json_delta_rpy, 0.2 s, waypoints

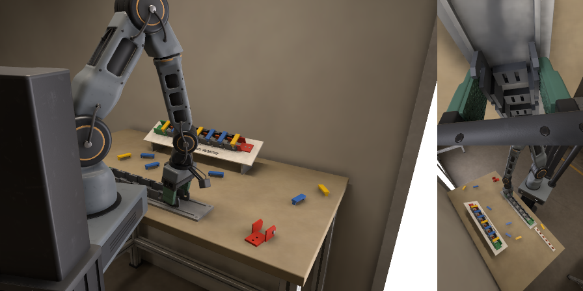R 269 -160 36, 7 17 -98, -93 37 0, 57. Base. Camera -558 -397 489, 94 13 -33, 15 -99 3

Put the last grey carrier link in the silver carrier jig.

{"arm": {"position": {"x": 0.3, "y": 0.7, "z": -1.8}, "grip": 0.69}}
